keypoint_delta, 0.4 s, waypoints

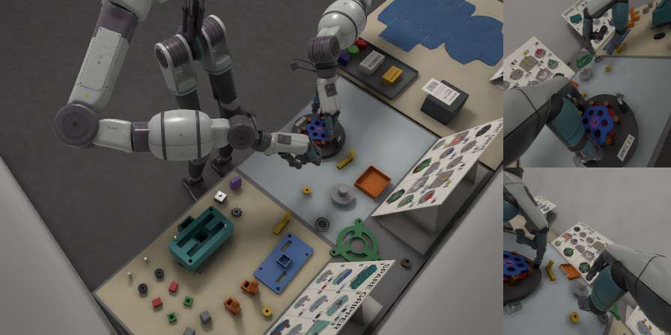R 208 1277 873, 47 88 -6, 87 -47 -12, 24, tips 21 27 153, 22 88 155, 8 54 93. L 280 1325 1073, 1 100 -1, -35 1 94, 73, tips 21 6 153, 21 -122 154, 9 -54 93. Base. Camera 2249, 2 83 56, 100 -3 0

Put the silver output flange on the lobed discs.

R536495485473508503485512500t499500500i500501500m499500500 L555459536520514463497478451t500500500i500500500m500500499 B500500500
